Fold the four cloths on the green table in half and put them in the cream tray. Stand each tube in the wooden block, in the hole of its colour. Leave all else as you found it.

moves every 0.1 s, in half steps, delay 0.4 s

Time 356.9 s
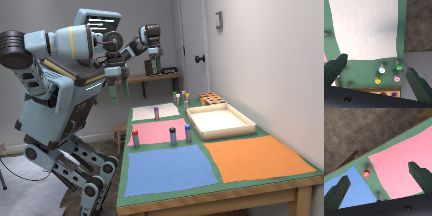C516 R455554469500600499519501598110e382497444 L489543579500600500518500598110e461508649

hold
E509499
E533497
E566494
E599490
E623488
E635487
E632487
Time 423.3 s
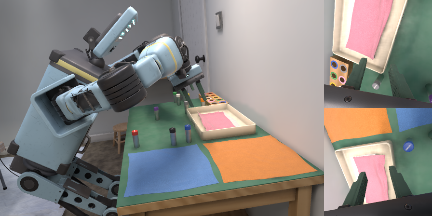C516 R528563459534594503406534491042e472528393 L523562510534594503406534491042e479515583

B500464501
B500463501
B500462501
B500461501
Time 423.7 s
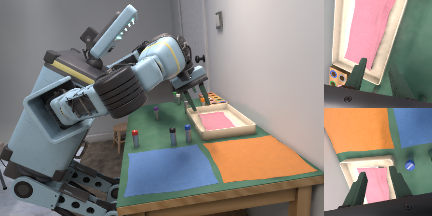C516 R528563448534594503406534491042e473528381 L523562499534594503406534491042e480515571

B500461501
B500462501
B500463501
B499464501
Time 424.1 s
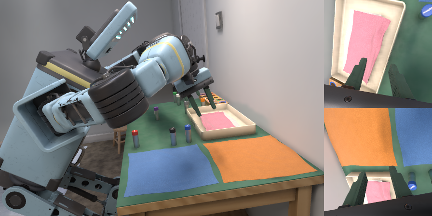C516 R530563430534594503406534491042e475528365 L525562481534594503406534491042e481515555

B499465501
B500468501
B500470501
B500473501
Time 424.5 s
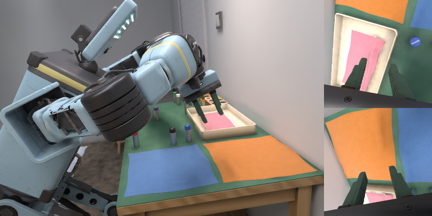C516 R532563414534594503406534491042e477528349 L527562465534594503406534490042e483515539

B500476501
B500480501
B500483500
B500487500
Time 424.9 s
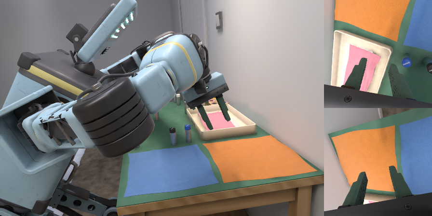C516 R533563403534594503407534490042e478528335 L528562453534594503406534490042e484515525

B500492500
R500500502 B500496500
hold
hold
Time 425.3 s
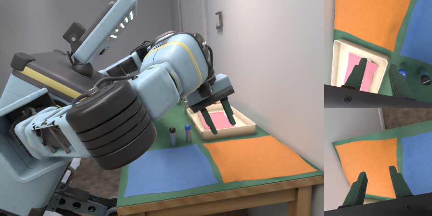C516 R534563393534594503407534490042e479528326 L529562444534594503407534490042e484515516

hold
hold
R484504496499500506500 L484504498500500504500
R464508494499500510500 L466508495499500510500
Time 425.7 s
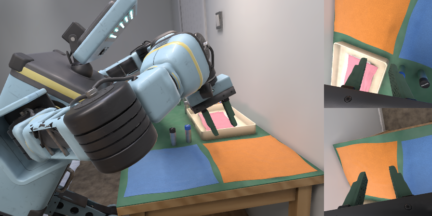C516 R534563392534594503407534490042e479528324 L529562443534594503407534490042e485515514

R444512492498500516500 L444512492498500518500
R431516489498500522503 L429516489498500522503
R425520488498500524500 L425520488498500524500
R423524488498500524500e482506480 L425524488498502524500
R425528488498500522500e480504480 L427528491498502520500
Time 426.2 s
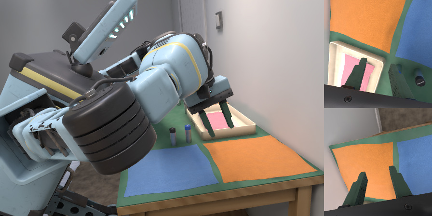C516 R532564391531595503406532490042e479528323 L527562442532595503406532490042e485516514

R429530489498502518500 L429532491498500518500
R435534491498502516500 L431536491498500516500
R441538492499502514500 L437538490499502514500
R452532495499500510500 L449534491499502510500
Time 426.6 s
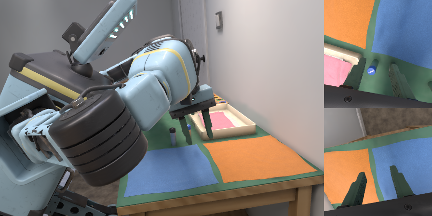C516 R515568389515599502402515490045e476530319 L510567440515599501402515490045e486518515

R466524497499500508500 L464524494499500508500e502506496
R482512498 L480512498
L494504499
hold
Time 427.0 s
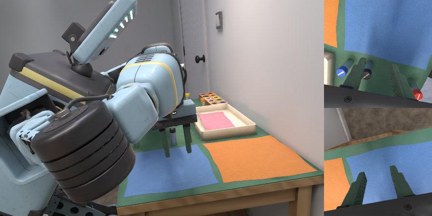C516 R501575387503600500400503491045e472532315 L495574438503600500400503491045e487522515

R500500500
R500502500
R500508500 L500508500
R500518500 L500518500
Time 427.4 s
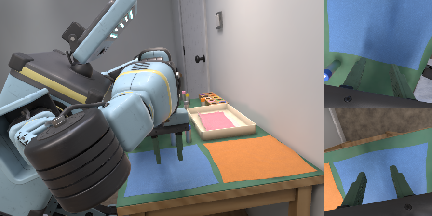C516 R496578386500600500400500491045e471534314 L490578437500600500400500491045e487523515

R500530498 L500530500502502500500
R500536498 L500536500
R498540500 L500540500
R498542500 L500540500
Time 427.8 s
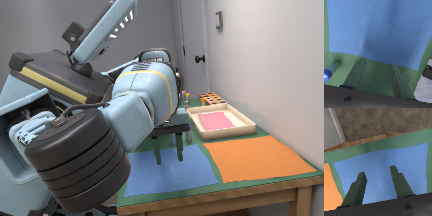C516 R496579386500600500400500491045e471534314 L490578437500600500400500491045e487524515

R500542500 L500540502
R500538498e498508498 L500540500
R500532500 L500532500
R500522500 L500522500
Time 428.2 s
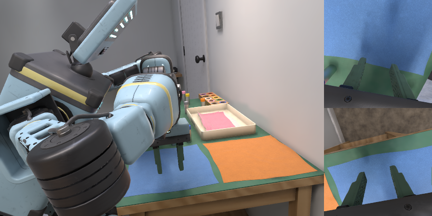C516 R496585386500600500400500491045e471537314 L490584437500600501400500492045e489527514

R498512500 L500512500
hold
hold
R500500500
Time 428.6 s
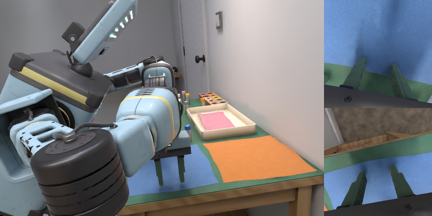C516 R496595386500600500400500491045e471540313 L490594437500600501400500492045e490532514

hold
R500502500 L500502500
R500504500 L500504500
R500506500 L500506500
R500506500 L500506500
R500506500 L500506500500500500497
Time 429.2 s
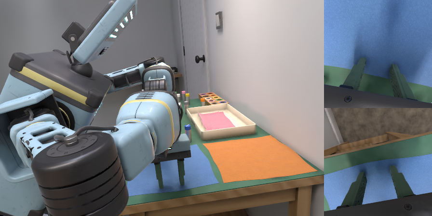C516 R496596386500600500400500491045e470540313 L490595437500600500400500492045e490533514

R500506500500500500497
hold
hold
hold
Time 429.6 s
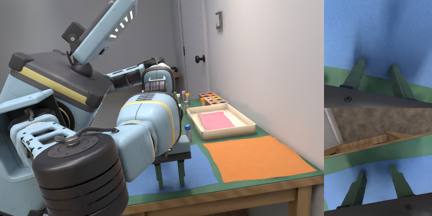C516 R495597386500600500400500491045e471541313 L490596437500600500400500492045e490533514

R502504500
hold
hold
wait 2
R502506500500502498496 L500508500500500500496
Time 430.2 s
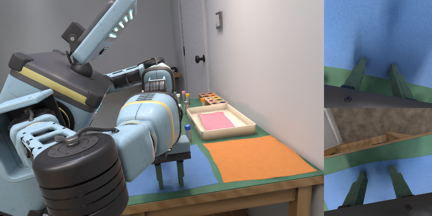C516 R495597386500600500400500491042e471541313 L490596437500600500400500492043e490533514

L500506500
R502504500500500500500 L502506500500500500497
hold
R504504500500500498494 L502506500500500500496
R504506500
R502506500500500500497 L502506502500500500497
hold
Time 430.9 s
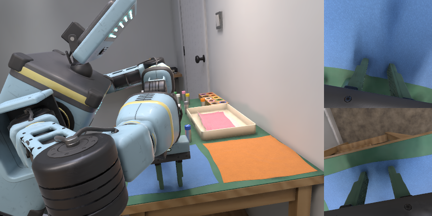C516 R495597386500600500400499491039e471541313 L490596437500600500400500492037e490533514

R504504500500500498496 L502506500500500500496
hold
R502506500500500500497
hold
